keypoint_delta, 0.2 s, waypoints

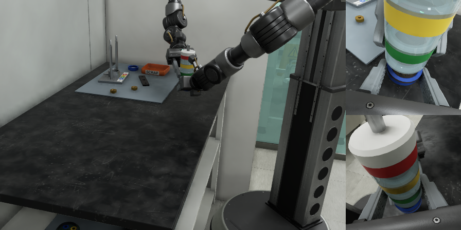R 71 432 1415, 24 50 -83, -96 0 -27, 53. L 75 488 1405, -27 49 83, 96 7 27, 53. Base. Camera 1348, 2 39 92, 100 -4 0

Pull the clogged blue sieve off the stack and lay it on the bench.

R500500500492500498508500502 L497503499499496499515505504 B500500500
